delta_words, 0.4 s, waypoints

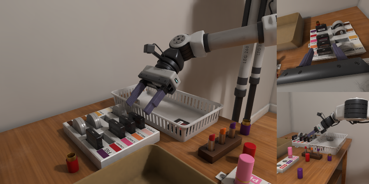R -5 230 501, -61 60 -52, -66 -1 75, 63. Camera 316, -1 36 93, 100 3 0

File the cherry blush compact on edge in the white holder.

R right 26 up 15 away 8 tipaway 13 ccw 20 tipright 3
